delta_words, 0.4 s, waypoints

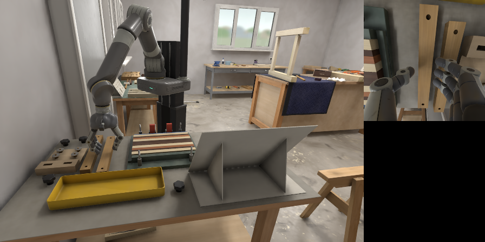R -341 451 773, -4 100 0, -98 -4 -21, 48, tips 0 -37 176, 30 34 178, 0 35 178, -30 35 178. Base. Camera 1353, 1 37 93, 100 -3 0

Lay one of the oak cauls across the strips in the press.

R down 28 tipaway 0 open 1t500500500i500500500m500501500r500500500
